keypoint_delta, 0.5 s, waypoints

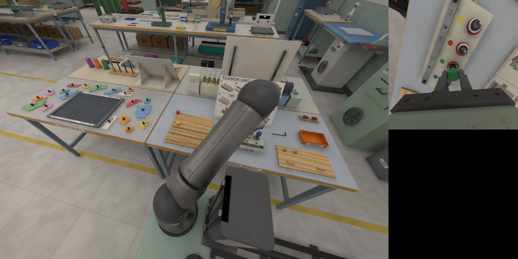R 342 641 525, 0 100 0, -28 0 96, 27. Base. Camera 734, 0 77 64, 100 0 0

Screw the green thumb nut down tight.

R500500500461500514539500486
